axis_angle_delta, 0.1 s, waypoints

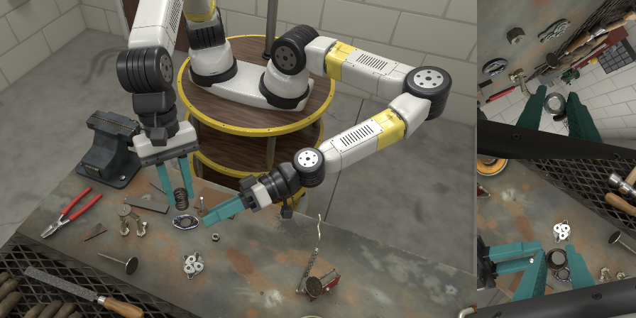R 700 101 1106, 23 25 -94, 74 -67 0, 28. L 672 144 998, 70 -67 -24, 60 37 71, 30. Camera 1056 382 1722, -60 -26 -76, -40 92 0

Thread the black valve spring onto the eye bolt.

right position: -2.5 3.0 1.6; rotation: 0.52 -0.85 0.12 0.3; gripper: 0.0
left position: 0.0 0.0 0.0; rotation: 0.86 0.36 -0.37 0.3; gripper: 0.0
